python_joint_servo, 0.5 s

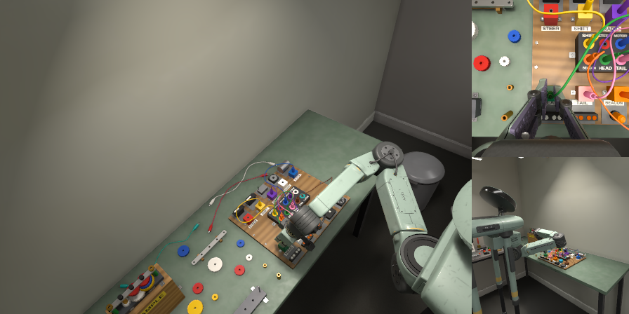R joints 52 103 -77 136 -93 88 -94, 620 100 70, 37 0 -93, 0 -100 0, 11. Torso joints 584. Base. Camera 267 515 1129, 53 -42 -73, -72 -68 -14
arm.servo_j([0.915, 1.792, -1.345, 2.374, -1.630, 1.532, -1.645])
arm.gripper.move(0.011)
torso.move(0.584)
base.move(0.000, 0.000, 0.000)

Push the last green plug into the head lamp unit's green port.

arm.servo_j([0.910, 1.778, -1.386, 2.376, -1.665, 1.516, -1.640])
arm.gripper.move(0.006)
